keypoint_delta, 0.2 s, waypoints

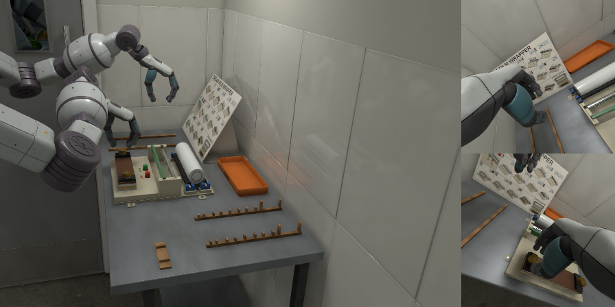R -364 560 1382, -1 100 1, 97 1 23, 33, tips 21 31 153, 34 85 154, 9 85 155. L -250 443 1579, -1 100 -1, -95 -1 -30, 41, tips 21 -27 153, 33 -88 154, 9 -89 154. Base. Camera 1476, 2 39 92, 100 -5 0

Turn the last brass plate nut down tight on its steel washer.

R515478473492500497507500501t500496500i500504500m500504500 L500500500504500501495500498t500500500i500500500m500500500 B500500500
